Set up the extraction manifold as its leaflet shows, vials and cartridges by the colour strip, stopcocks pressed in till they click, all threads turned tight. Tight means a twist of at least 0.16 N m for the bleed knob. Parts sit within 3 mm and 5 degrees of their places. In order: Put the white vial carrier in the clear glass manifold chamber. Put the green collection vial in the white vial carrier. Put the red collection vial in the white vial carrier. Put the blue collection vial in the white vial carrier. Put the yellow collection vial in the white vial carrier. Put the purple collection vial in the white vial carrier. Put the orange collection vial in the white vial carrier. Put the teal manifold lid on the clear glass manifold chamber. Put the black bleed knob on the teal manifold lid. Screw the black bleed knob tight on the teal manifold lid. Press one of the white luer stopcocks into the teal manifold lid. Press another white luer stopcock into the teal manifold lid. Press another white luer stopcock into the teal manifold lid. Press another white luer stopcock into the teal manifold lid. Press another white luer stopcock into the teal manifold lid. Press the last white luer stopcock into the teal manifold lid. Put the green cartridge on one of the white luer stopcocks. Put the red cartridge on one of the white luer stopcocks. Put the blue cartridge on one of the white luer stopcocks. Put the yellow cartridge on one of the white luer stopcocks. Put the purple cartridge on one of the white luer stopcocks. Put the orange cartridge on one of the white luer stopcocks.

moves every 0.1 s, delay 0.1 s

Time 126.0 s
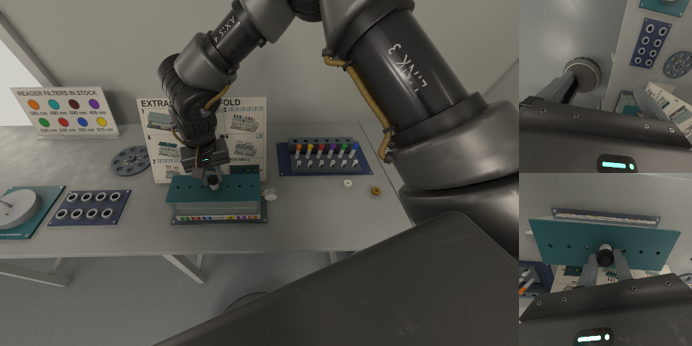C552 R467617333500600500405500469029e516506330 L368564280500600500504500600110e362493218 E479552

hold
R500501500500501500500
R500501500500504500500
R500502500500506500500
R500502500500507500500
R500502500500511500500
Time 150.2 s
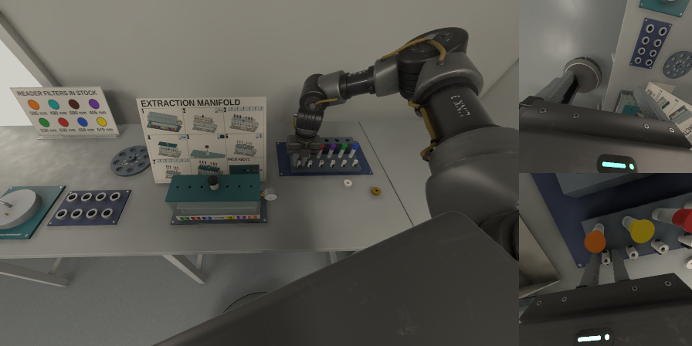C552 R538648375500600500600500501023e583545350 L368564280500600500504500600110e362493218 E479552

hold
hold
hold
R500498500
R500490500
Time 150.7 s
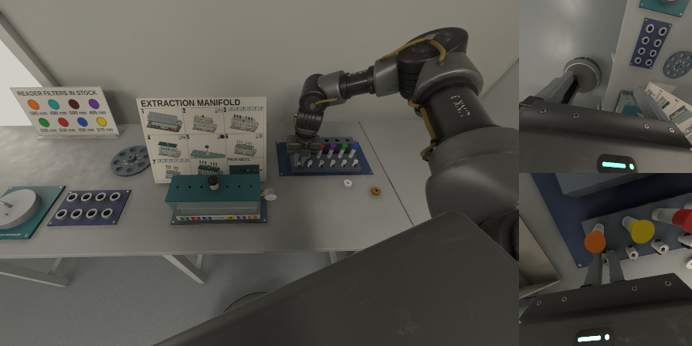C552 R538648375500600500600500501013e583545350 L368564280500600500504500600110e362493218 E479552

R500479500
R500462500
R500449499
R500441499e508462491
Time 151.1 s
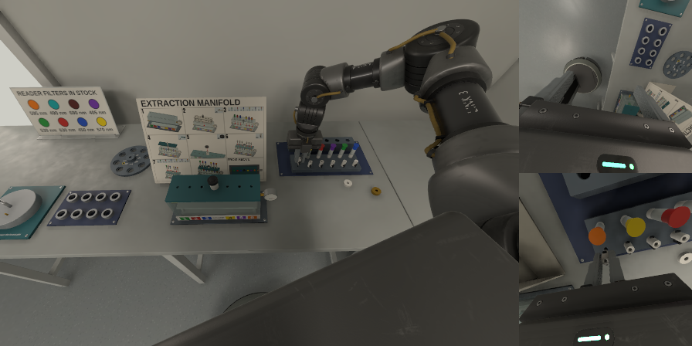C552 R538640375500600500600500501013e585541349 L368564279500600500504500600110e362493218 E479552

R499440499e503462491
R495441498e499463491
R487444497
R471458493
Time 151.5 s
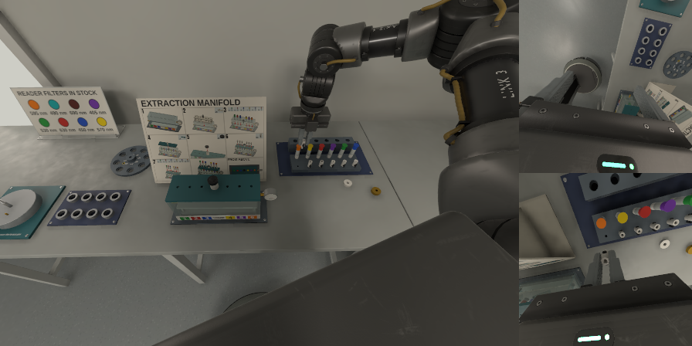C552 R537617375499600500600501501013e587526345 L368564280500600500504500600110e362493218 E479552

R455474490
R445488488e452482503
R440496487e448485503
R441499487e448492502
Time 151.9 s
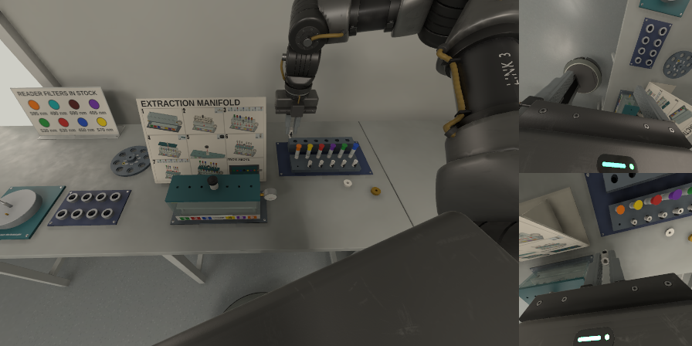C552 R522605371500600500600500501013e574518345 L368564280500600500504500600110e362493218 E479552

R441500486
R441500486
R442500485
R443501481
